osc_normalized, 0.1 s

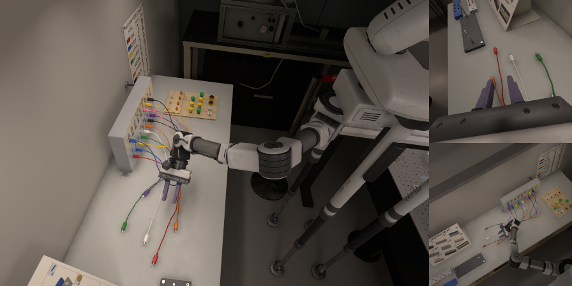R 782 256 920, 12 70 -70, 99 -16 0, 29. Base. Camera 646 717 1760, 0 -67 -74, -99 -9 9

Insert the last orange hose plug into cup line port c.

[-0.052, 0.070, -0.086, -0.002, -0.001, 0.069, 0.48, 0.000, 0.000, 0.000]
